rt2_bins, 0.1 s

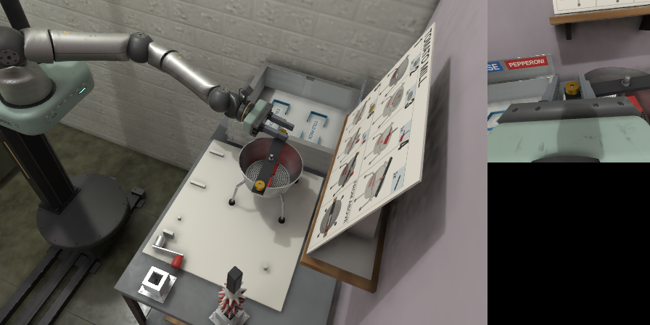R 863 146 182, 99 -9 -9, -9 -100 0, 37. Base. Camera 965 -589 918, -18 60 -78, 93 37 7

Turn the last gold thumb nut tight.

0 127 126 128 130 137 134 170 128 128 128
